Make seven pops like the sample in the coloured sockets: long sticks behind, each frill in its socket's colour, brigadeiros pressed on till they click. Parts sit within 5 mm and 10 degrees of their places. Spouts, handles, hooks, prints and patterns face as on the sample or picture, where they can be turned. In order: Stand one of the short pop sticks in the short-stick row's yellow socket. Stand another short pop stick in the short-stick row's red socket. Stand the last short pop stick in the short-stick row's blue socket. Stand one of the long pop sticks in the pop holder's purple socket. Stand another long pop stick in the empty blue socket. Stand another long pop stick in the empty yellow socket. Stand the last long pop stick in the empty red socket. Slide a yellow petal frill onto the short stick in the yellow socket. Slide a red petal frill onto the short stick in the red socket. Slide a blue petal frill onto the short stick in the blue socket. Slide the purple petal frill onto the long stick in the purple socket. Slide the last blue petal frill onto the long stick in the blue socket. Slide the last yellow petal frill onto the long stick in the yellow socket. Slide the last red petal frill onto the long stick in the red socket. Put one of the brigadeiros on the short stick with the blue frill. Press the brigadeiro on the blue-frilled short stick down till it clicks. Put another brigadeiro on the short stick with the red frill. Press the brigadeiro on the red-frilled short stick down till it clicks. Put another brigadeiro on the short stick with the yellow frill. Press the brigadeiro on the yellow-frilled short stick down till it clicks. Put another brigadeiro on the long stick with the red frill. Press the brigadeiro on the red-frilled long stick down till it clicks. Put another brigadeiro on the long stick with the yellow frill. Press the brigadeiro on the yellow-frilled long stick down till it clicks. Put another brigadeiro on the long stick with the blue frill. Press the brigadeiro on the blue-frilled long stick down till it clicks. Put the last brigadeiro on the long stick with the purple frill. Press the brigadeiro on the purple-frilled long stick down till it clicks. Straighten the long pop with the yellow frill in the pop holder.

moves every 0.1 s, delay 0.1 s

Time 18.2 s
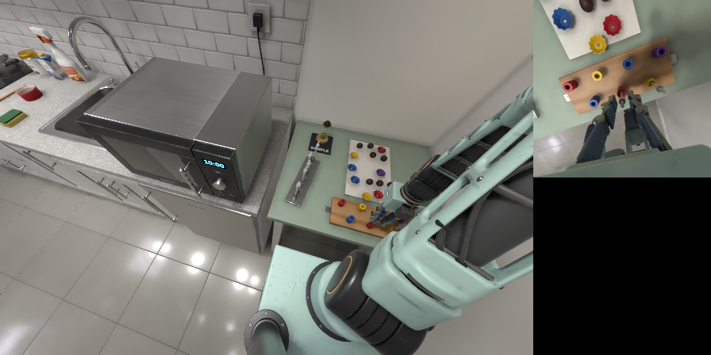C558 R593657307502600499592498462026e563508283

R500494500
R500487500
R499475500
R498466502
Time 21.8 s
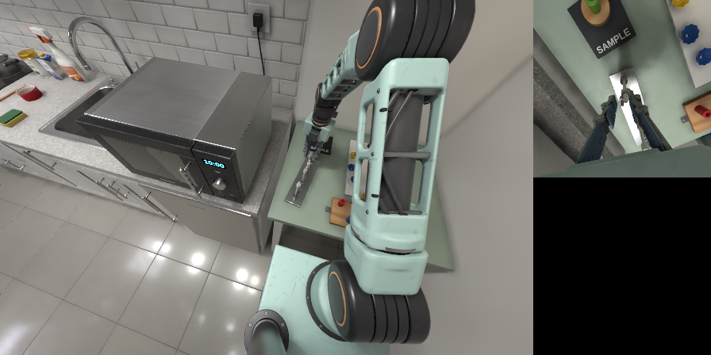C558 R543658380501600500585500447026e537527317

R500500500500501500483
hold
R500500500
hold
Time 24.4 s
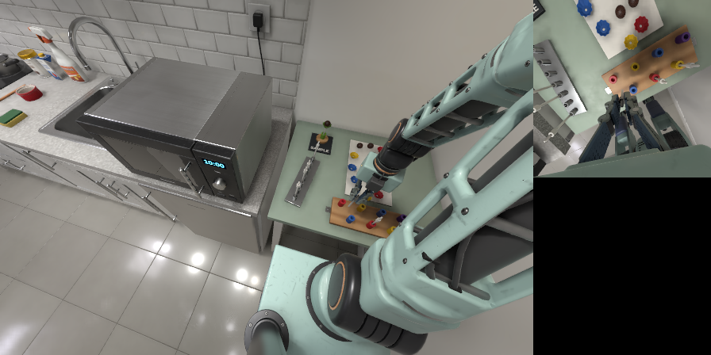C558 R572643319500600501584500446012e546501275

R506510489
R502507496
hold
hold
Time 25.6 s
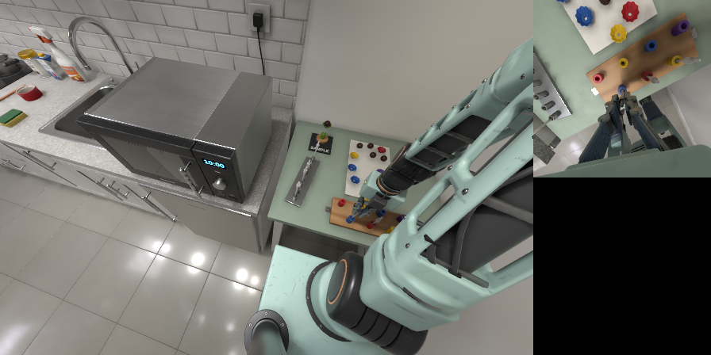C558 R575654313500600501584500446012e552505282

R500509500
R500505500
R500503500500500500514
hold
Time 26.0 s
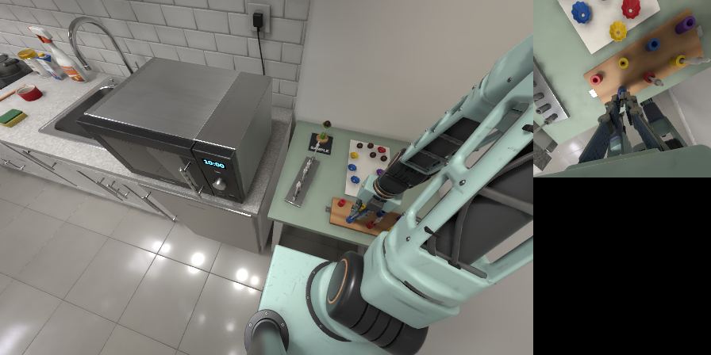C558 R575657313500600501584500446012e554506285

R500500500
hold
R500499500
R500494500
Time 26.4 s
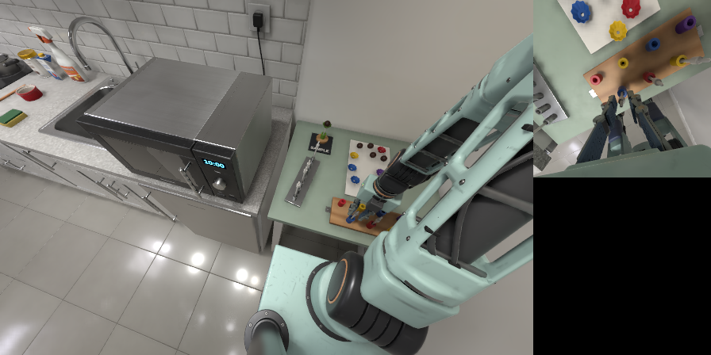C558 R575657313500600501584500446026e554507285

R499487500
R499475500
R498465502
R492460510
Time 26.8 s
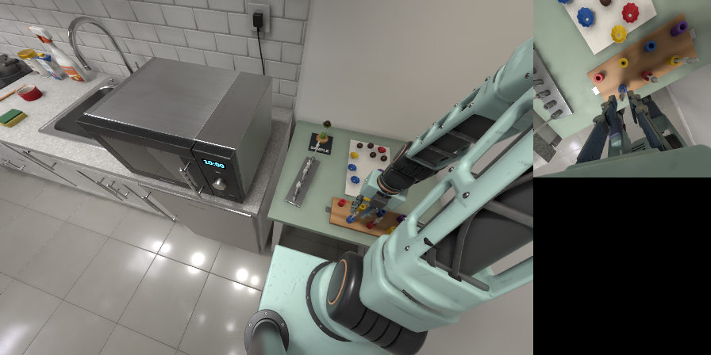C558 R574647313500600501584501446026e548502275

R484461519
R477469529
R472478535
R469488539
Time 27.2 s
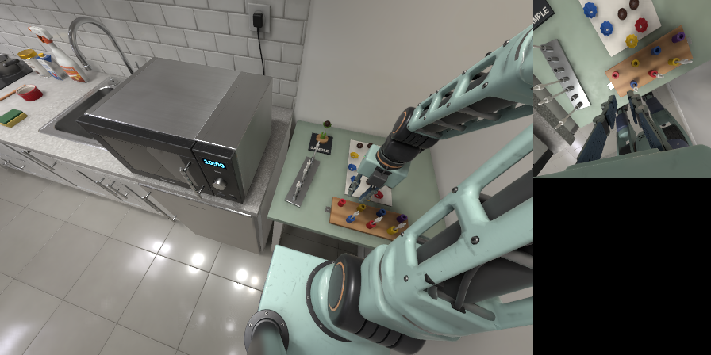C558 R565633324500600501584500446026e541499268

R467494540500499500500
R467498540
R467499539500500500500
R468501539
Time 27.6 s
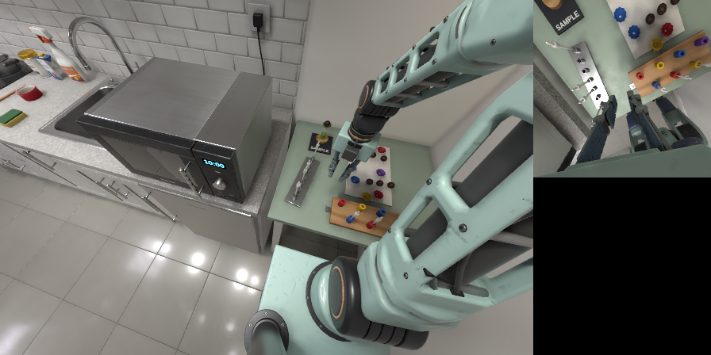C558 R553631340501600500585500447026e540501275

R470502537
R472503534
R475504530
R482505522
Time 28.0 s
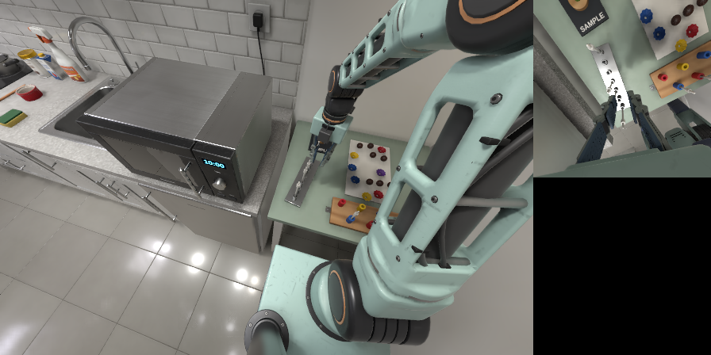C558 R540632356501600500584499446026e537505287

R490505512
R496503505
hold
hold
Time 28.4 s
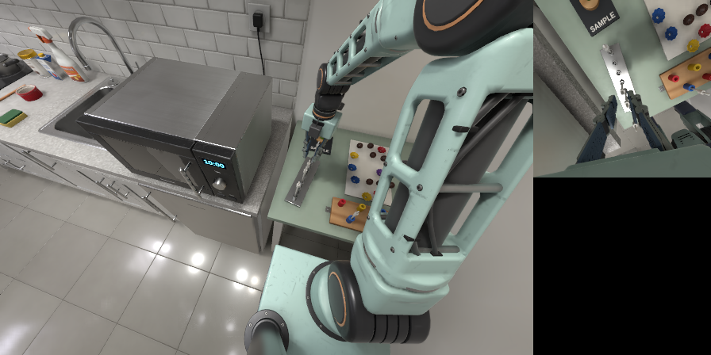C558 R536634361501600500584500446026e535508293

hold
R502506500
R502513500
R502521500
R501525500
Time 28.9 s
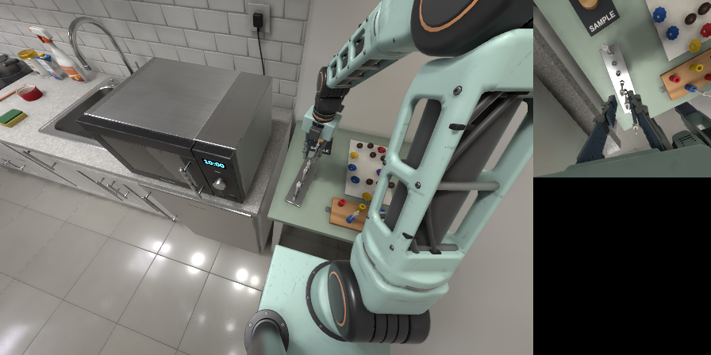C558 R536637361500600500585500447026e536509294

R501522500
R500516500
R500509499
R500504499
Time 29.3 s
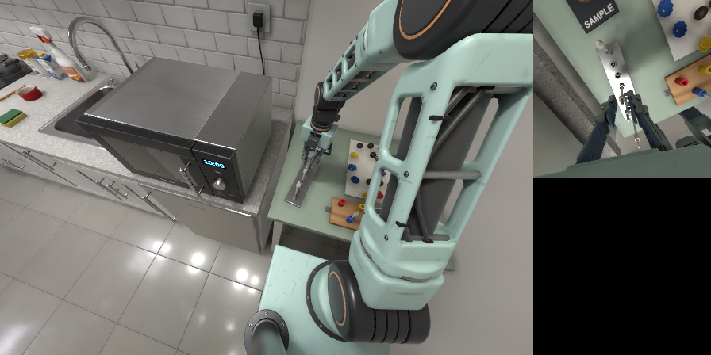C558 R536646361501600500585500447026e536512300

R500501500
hold
R500500501500500500483
hold
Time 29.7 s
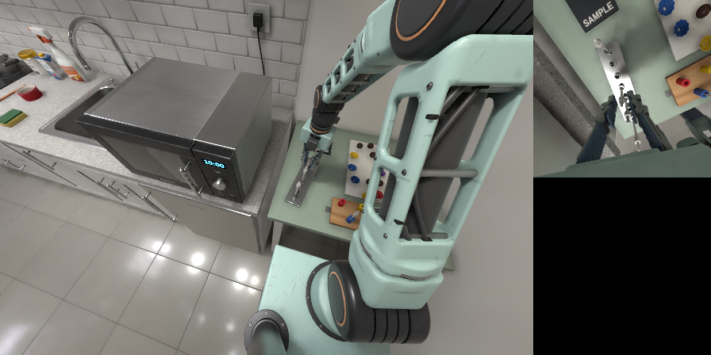C558 R537647360501600501585500447026e536513300

hold
hold
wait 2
R500499500500500500496
R500494500
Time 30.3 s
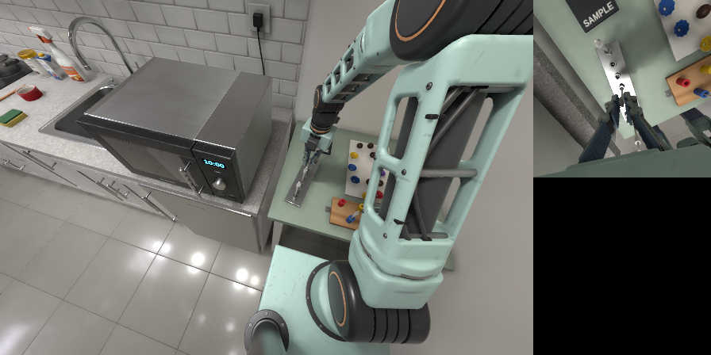C558 R537647361501600500585500447012e536513301

R500486499
R500474499
R502466498
R517472491
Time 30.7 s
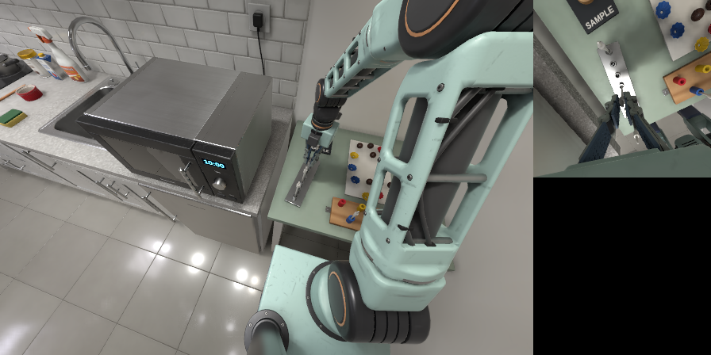C558 R537638360501600501585500447012e536508294

R534485482
R544494477
R545497476
R545499476
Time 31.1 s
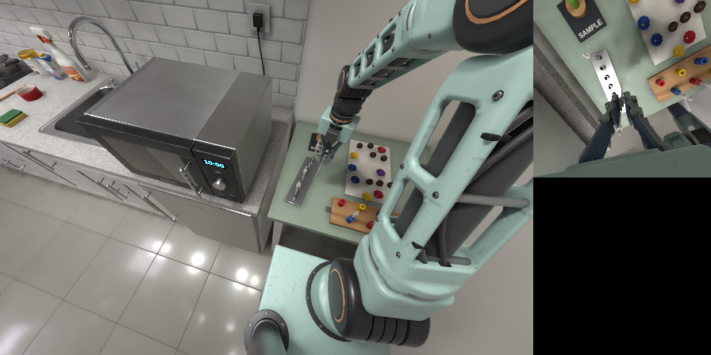C558 R549632354500600501585500447012e539505287

R545500476
R546500475
R546500475
R546500476
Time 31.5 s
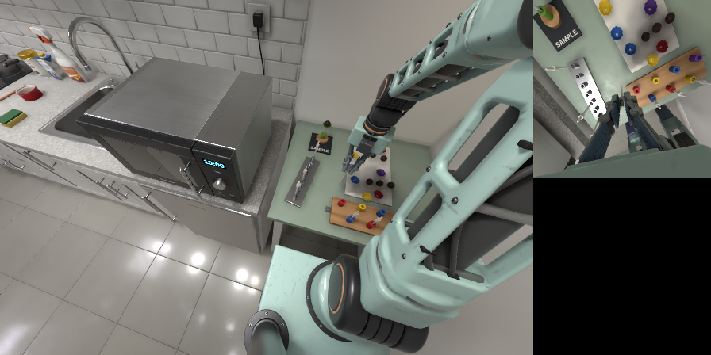C558 R572632341500600501585500447012e546503280

R545500476
R545500476
R544501477
R544501477
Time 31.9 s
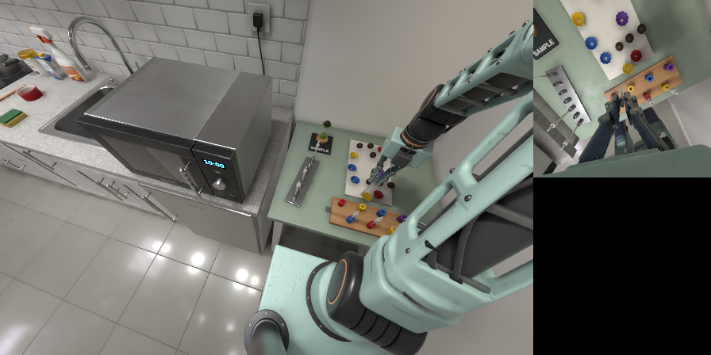C558 R589632332500600501585500447012e551503278

R543501477
R543502477
R542503478
R539503480
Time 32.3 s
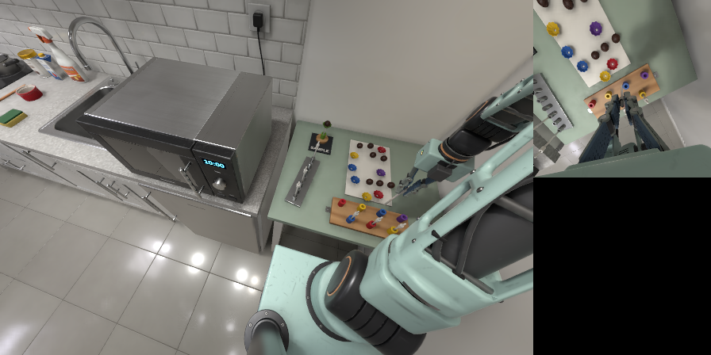C558 R608633321500600501585500447012e558505278

R535504481
R524505487
R513505493
R506503497
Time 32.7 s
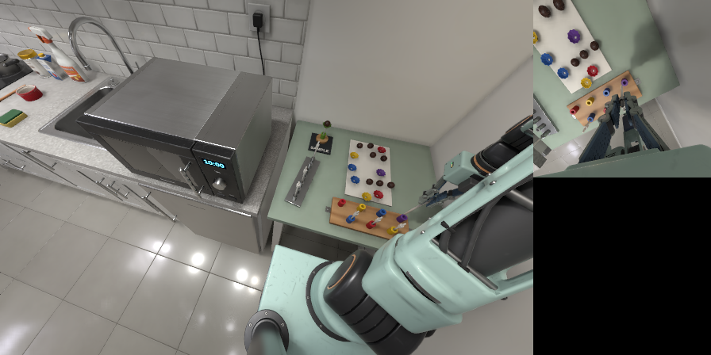C558 R623634313500600500585500447012e565507278

hold
hold
R499500501
hold
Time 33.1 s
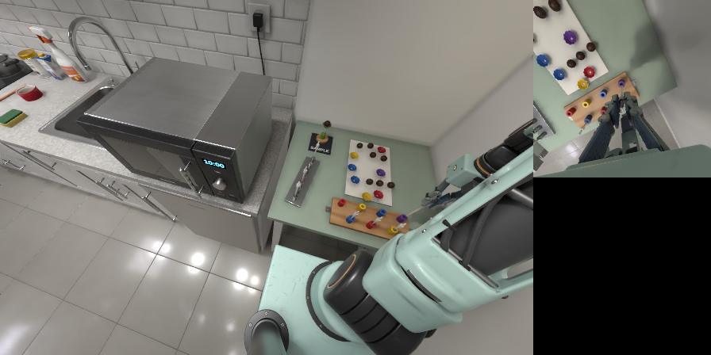C558 R624635312501600500585499447012e566508279

hold
R500504501
R500508502
R500511502
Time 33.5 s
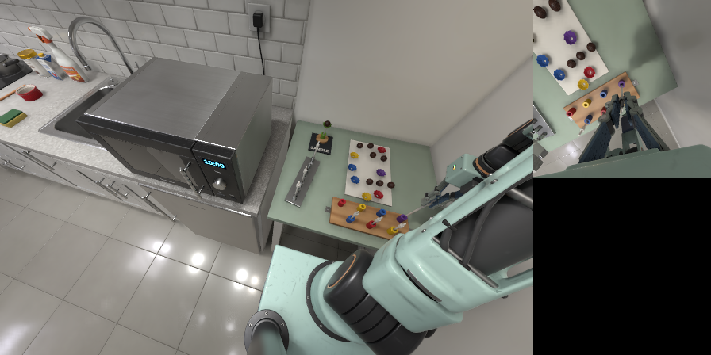C558 R624636313501600500585499447012e567509280

R500512501
R500514500
R500515500
R500513500
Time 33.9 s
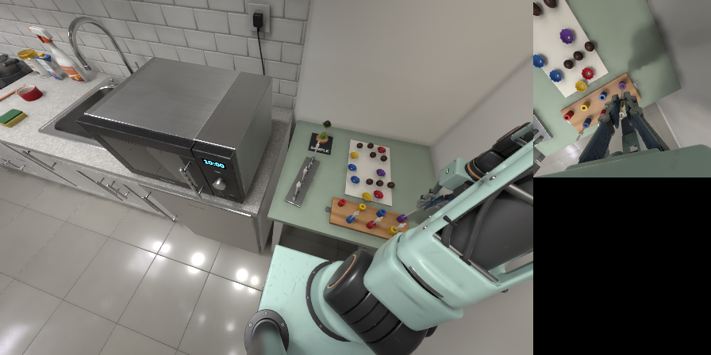C558 R624642313501600500585499447012e570511282

R500509499
R500505500
R500503500500500500514
hold
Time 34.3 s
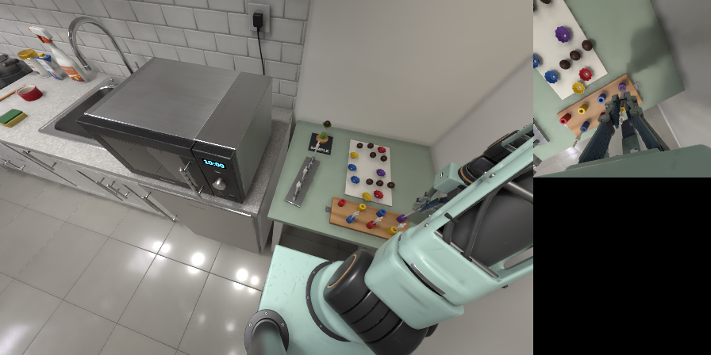C558 R624645313501600500585499447012e571512283

hold
hold
R500499500
R500494500
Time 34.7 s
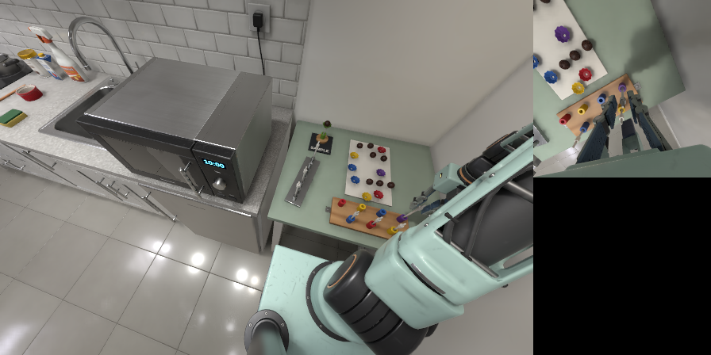C558 R624646313501600500585499447026e572512283

R500487500
R500474500
R498464501
R484467507
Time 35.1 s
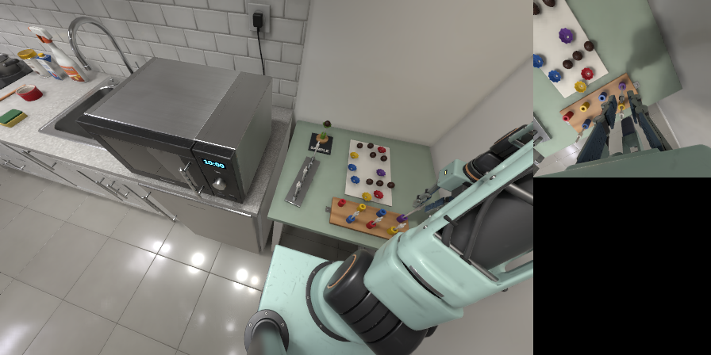C558 R624640313501600500585499447026e568510280

R468476513
R457487518499500500500
R453495520
R451499521
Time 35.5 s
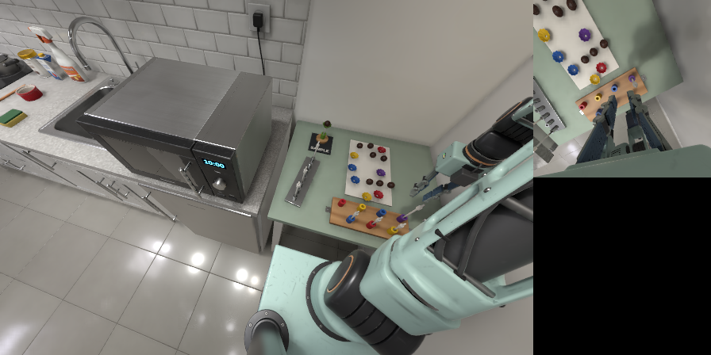C558 R613629318502600500584499447026e558504276

R451500520
R451500520
R452501520
R453502520
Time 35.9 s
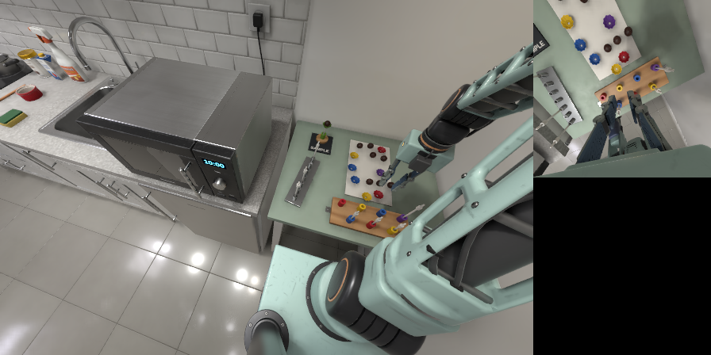C558 R591628328502600500584498446026e549502274

R452502521
R451502520
R453502520
R454502520501500501500
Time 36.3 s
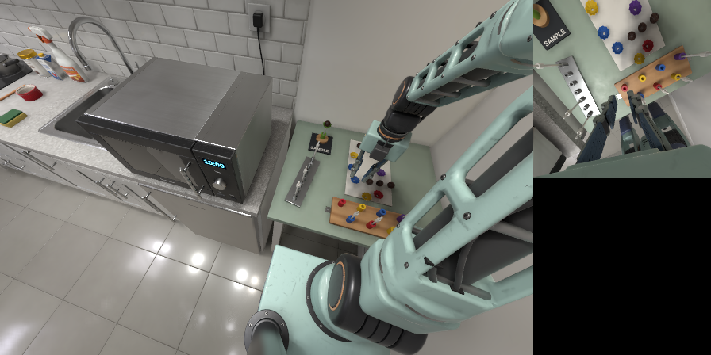C558 R570629337502600500584498446026e544501276

R455502519
R455503518
R456504519
R459505518
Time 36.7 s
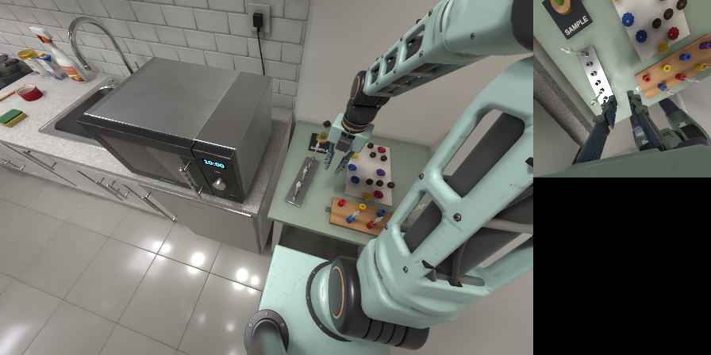C558 R547630346501600500584499446026e538503282

R463506516
R474506511
R485506507
R494503502
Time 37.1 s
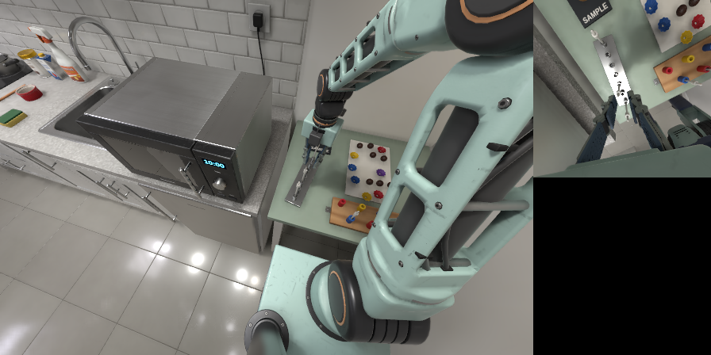C558 R534633352501600500584499446026e536505286

R498501500
hold
hold
R501506500
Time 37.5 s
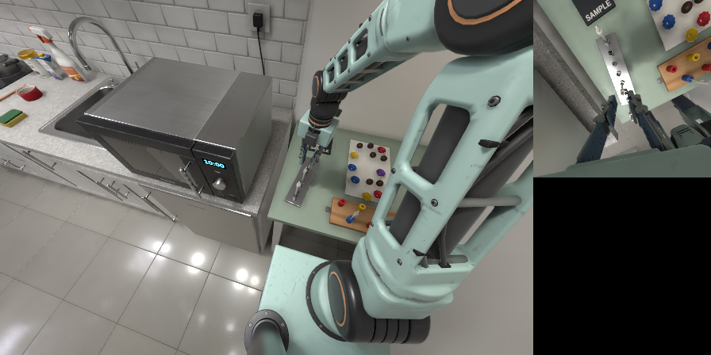C558 R532634353501600500584500446026e535505287

R501513500
R501521500
R500526499
R500523499
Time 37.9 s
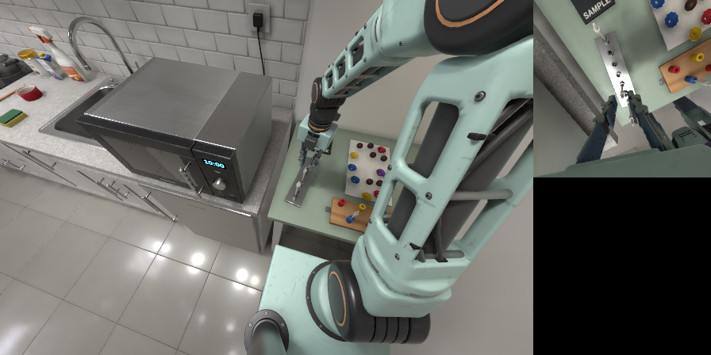C558 R532639353501600500584500446026e535507291

R500516500
R500509500
R500504500
hold
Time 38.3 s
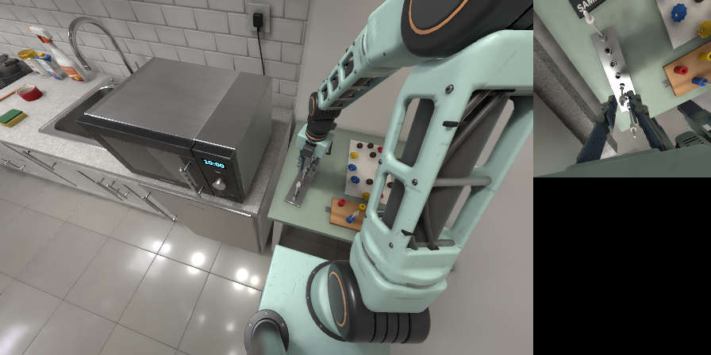C558 R532647353501600500584500446026e535510296

R500500500
R500500500500500500483
hold
hold
hold
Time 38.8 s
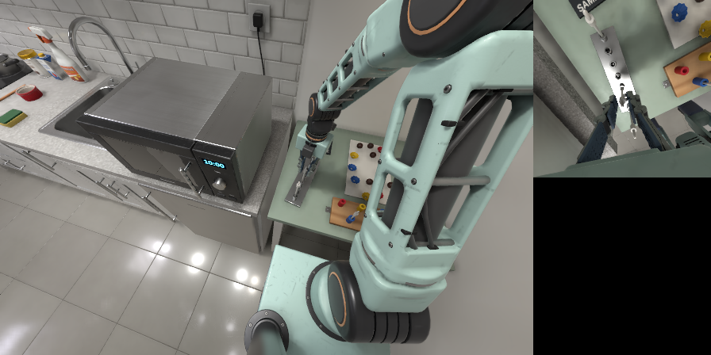C558 R532647353501600500584500446013e535510296

hold
hold
R500497500500500500496
R500491500
R500479500
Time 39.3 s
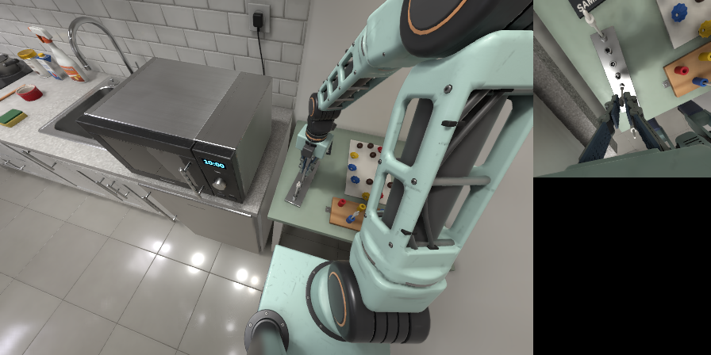C558 R532647353501600500584500446012e535510296

R500466500
R511466495
R531479486
R546492480
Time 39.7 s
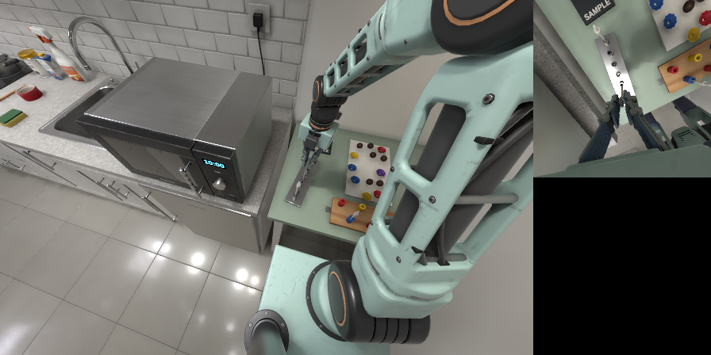C558 R534634352501600501585500447012e536505287

R549497478
R549499478
R548500479
R549500478
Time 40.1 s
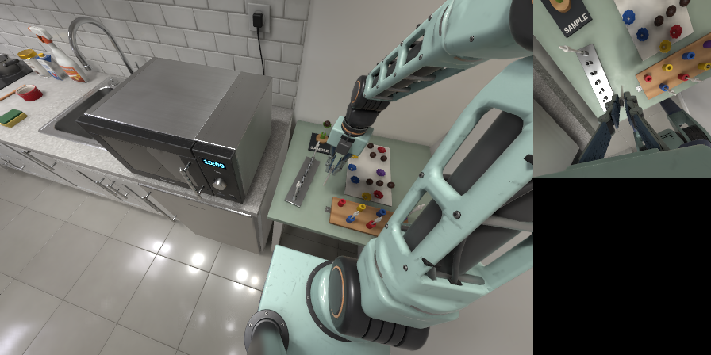C558 R554632343500600501584500446012e541502279

R548500478
R549501478
R549502479
R547502480500500500500
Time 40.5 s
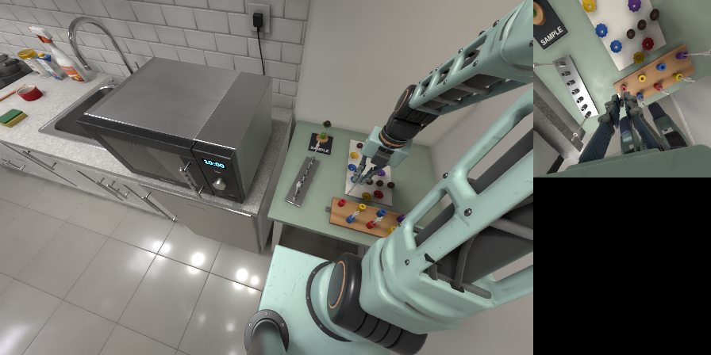C558 R576632333500600501584500446012e547502276

R546502480
R544503481
R541504482
R532506485
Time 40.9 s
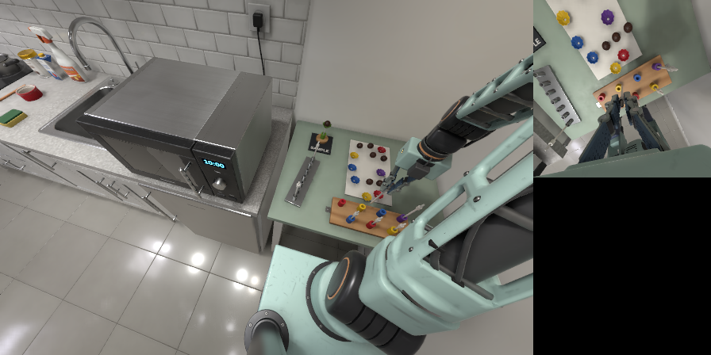C558 R599633323500600501585501447012e555504276

R521506491
R511505495
hold
hold
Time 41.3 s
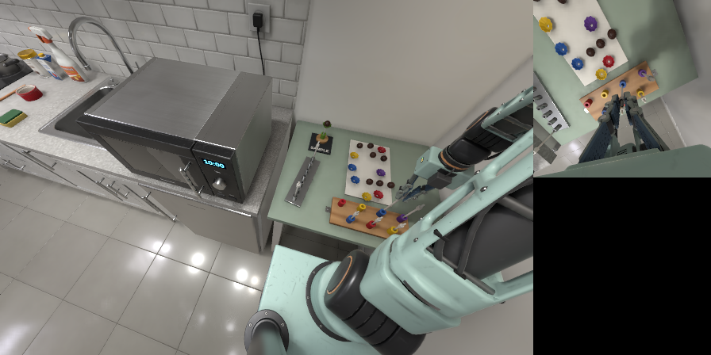C558 R607636319500600501584500446012e558505277

hold
hold
R499503500
R499506500500500499500
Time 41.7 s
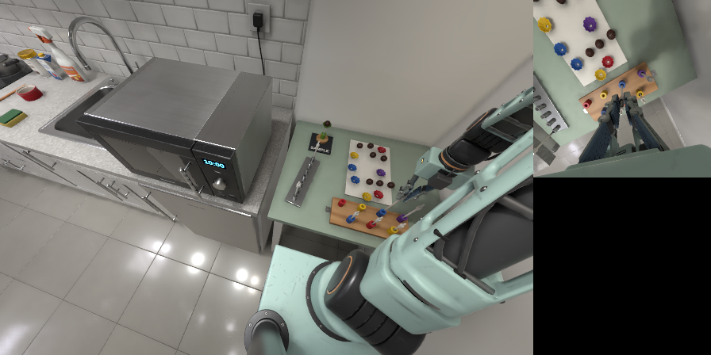C558 R607636319500600501584500446012e558505277

R499510500
R499512500
R500515500
R500515500
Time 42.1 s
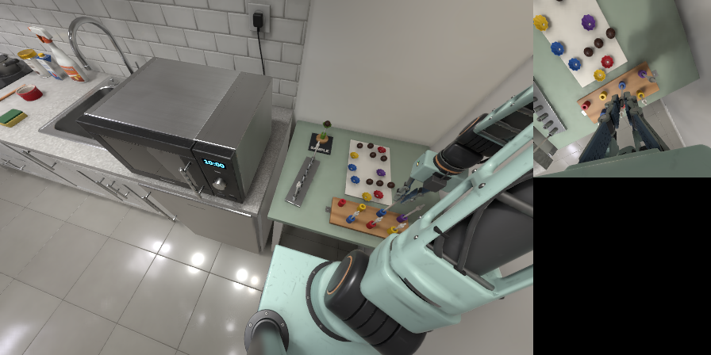C558 R606640319501600500584499446012e560506279

R500513500
R500509500
R500505500
R500503500500500500514
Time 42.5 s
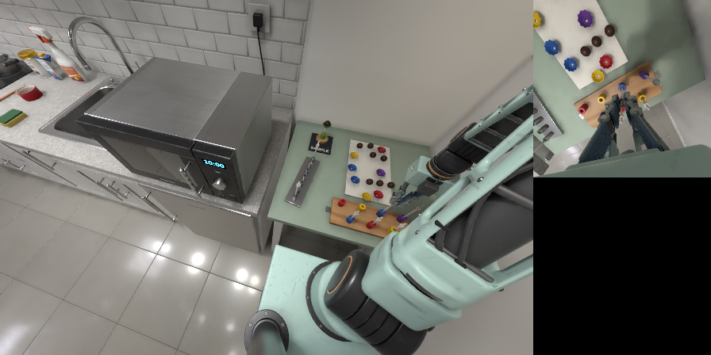C558 R606646319501600500584499446012e563508283

hold
hold
hold
R500498500
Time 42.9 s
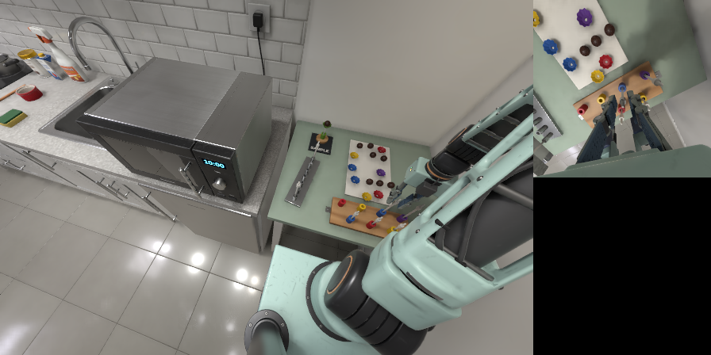C558 R606646319501600500584499447026e563508283

R500493500
R500485500
R499472500
R495463501
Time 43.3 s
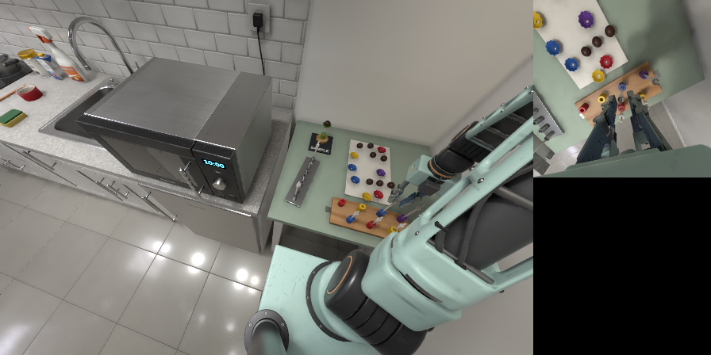C558 R606641319501600501584499446026e559506279

R476472504
R456487509
R447496511
R446498511
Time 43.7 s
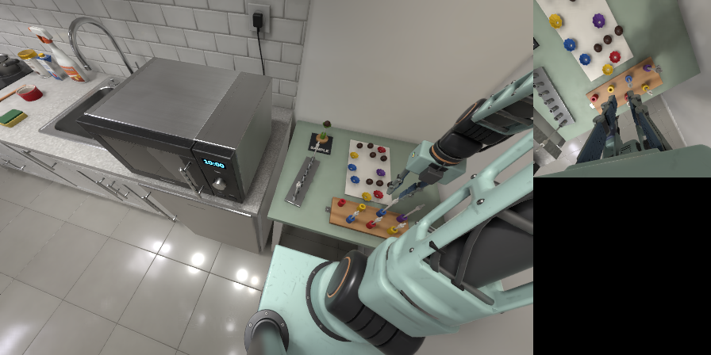C558 R596631321501600501584499446026e551502273

R446499511
R446500512
R446500512
R447500511
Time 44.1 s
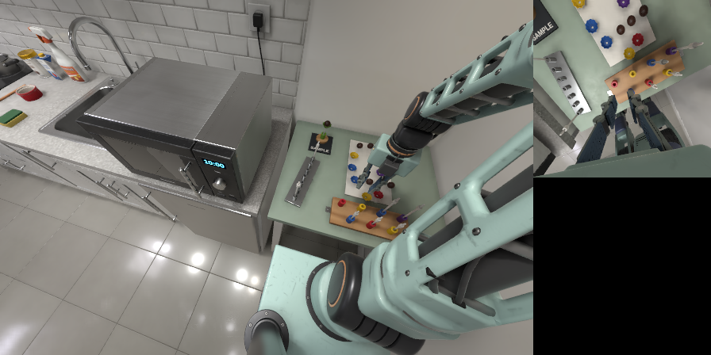C558 R572631326502600501584499446026e543500269

R447501511
R448502511
R449502511
R450502511
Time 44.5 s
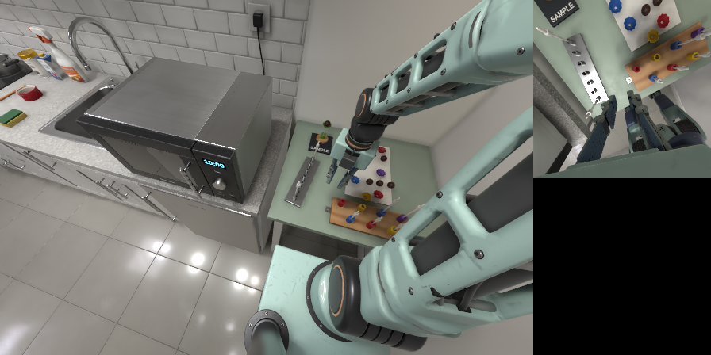C558 R549631331502600501584499446026e538499269

R453503511
R458505510
R470506506
R482506504
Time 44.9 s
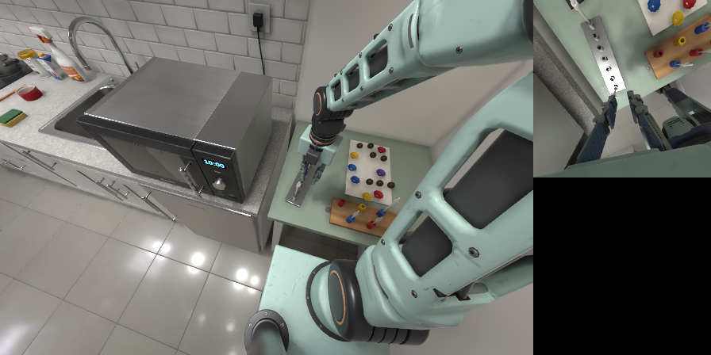C558 R528632336502600500584499446026e535500274

R493503502
hold
hold
hold
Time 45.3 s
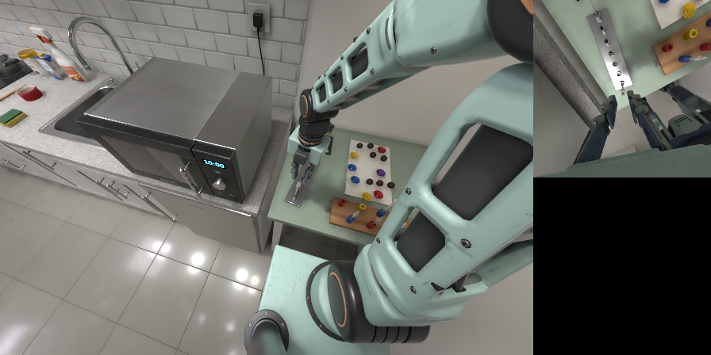C558 R523634337501600501584500446026e534501276

hold
R500507499
R500514499
R500521499
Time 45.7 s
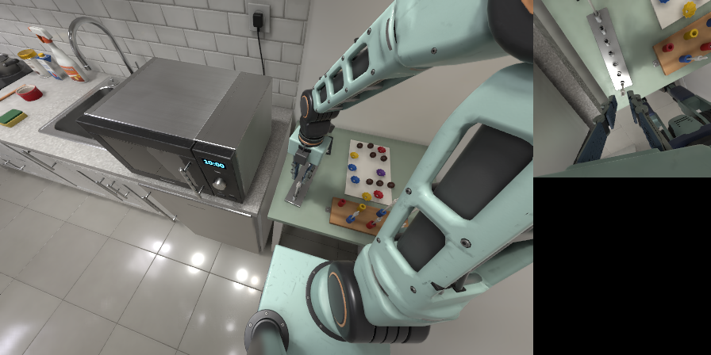C558 R524635337501600501584500446026e534501277

R501525499
R501522499
R500516500500500500500
R500509500
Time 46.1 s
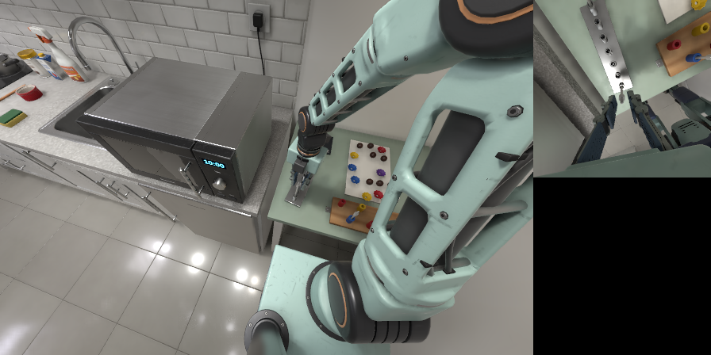C558 R524646337501600500584500446026e533505286

R500504500
hold
hold
R500500500500500500483
